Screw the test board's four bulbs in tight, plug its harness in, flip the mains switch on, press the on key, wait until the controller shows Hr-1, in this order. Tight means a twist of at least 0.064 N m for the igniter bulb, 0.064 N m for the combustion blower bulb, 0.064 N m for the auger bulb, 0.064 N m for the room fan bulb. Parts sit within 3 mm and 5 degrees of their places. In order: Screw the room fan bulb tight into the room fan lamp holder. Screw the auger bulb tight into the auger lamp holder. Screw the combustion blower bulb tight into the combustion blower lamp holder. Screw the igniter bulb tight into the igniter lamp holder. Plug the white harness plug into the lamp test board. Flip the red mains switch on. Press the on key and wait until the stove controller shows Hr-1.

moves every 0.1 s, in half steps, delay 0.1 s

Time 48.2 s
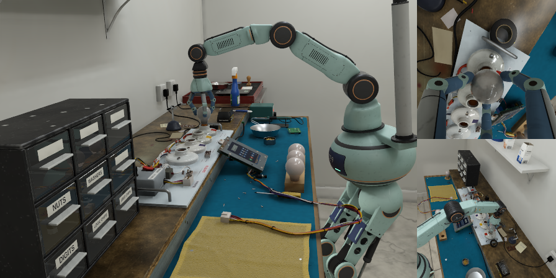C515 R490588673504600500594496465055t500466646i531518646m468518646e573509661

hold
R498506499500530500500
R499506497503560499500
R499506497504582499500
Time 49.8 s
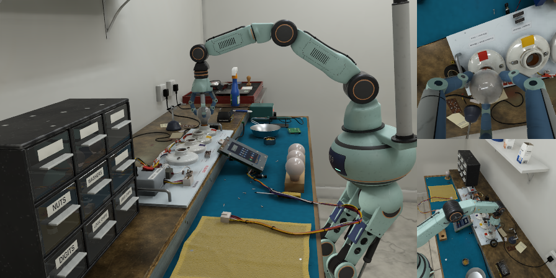C515 R491588673502600499407502464055t500464647i531517646m468517646e574508661

R498506499503602499500i484493496
R498504499502602501500
R498506499502602501500
R498506499503602499500
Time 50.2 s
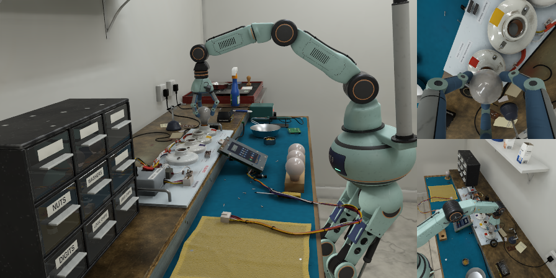C515 R491588673501600499404501529056t500464647i530517646m468517646e574508661

R498504499503602499500
R500504500503602499500t500516495i486492496
R500506500502600501500
R500506500502600501500
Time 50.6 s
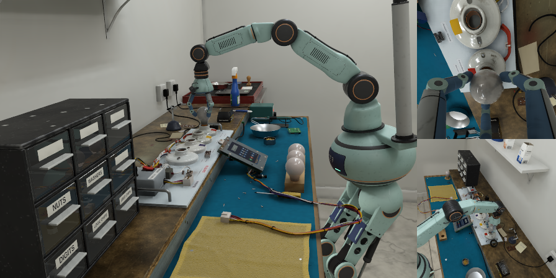C515 R490588673501600500458500591055t500465647i530518646m467517646e574507661

R500504500500602500500
R500504500500602500500
R500504500500602500500
R500504500500602500500
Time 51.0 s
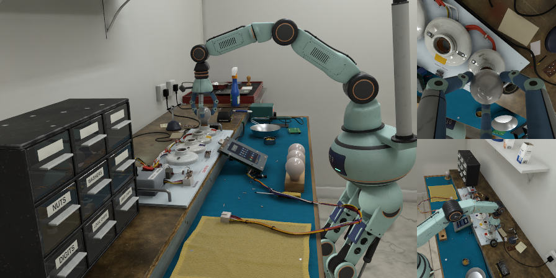C515 R490588673500600500522500598055t500465646i530518646m468517646e575507661

R500504500500602500500i485490495m516490495
R501504498500602500500
R501504498500600500500
R501504498500600500500
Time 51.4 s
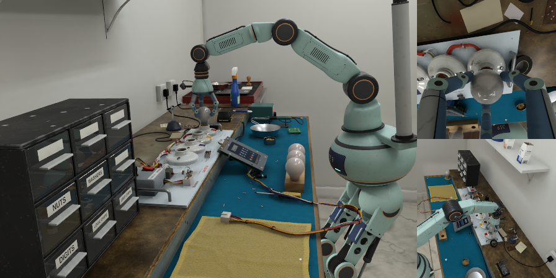C515 R490588673500600500587500550056t500465646i531518646m468518646e575507661

R501504498499596502500
R501504498499560502500
hold
R501504498500504500500
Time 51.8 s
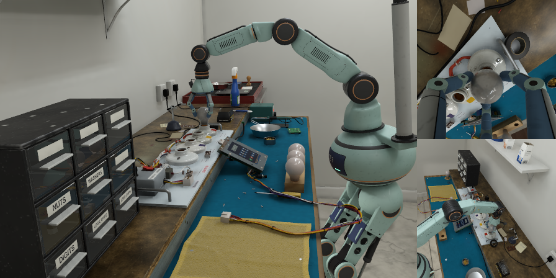C515 R491588673500600500600500506055t500465646i531517646m468518646e575506661

hold
Rt500511497i488493497m511493497
Rt500504499i496498499m504497499
R501504498500498500500t500499500i501501500m499501500
R501504498500496500500t500497500i502502500m497502500
R501502498500492500500t500496500i503502500m496502500
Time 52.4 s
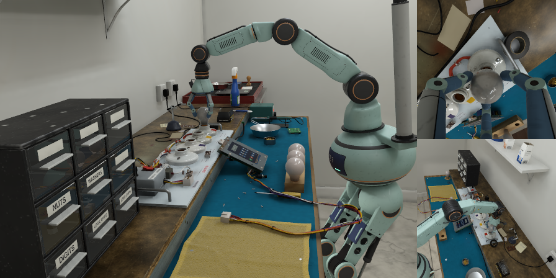C515 R491589673500600500600500507060t500463647i533518646m467519646e575506660

R499500497500470500500
R498498499500442500500i502501500m499501500
R500500500500418500500
R502500501498408499500t500498500
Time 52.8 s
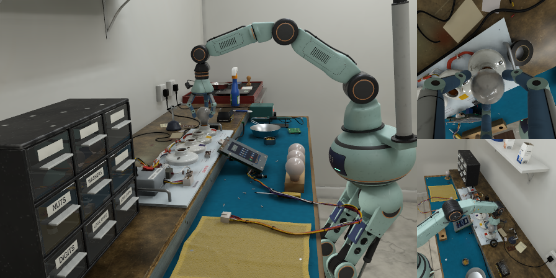C515 R490589673500600500593500536065t500460647i535520646m465520646e575507660

R500500500498400499500
R499500502500400500500m500500501
R500500500500400500500i500501501
R500500500500400500500m499500500
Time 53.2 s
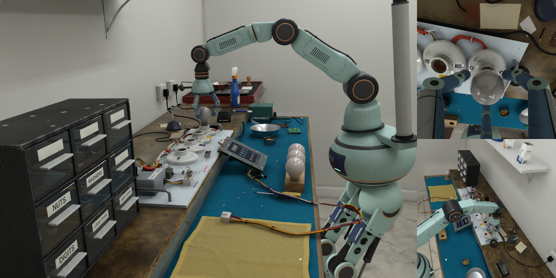C515 R491589673500600500545500589066t500458647i536520646m465520646e575506661

R500500500500398500500
R500500500500398500500
R500500500500400500500
R500500500500400500500
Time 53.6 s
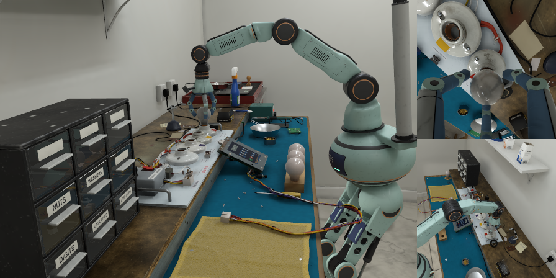C515 R491589673500600500472500596067t500458647i536521647m464520646e575506660

R500500500501400498500
R500500500501402498500
R500500500498402499500
R500500500498402499500
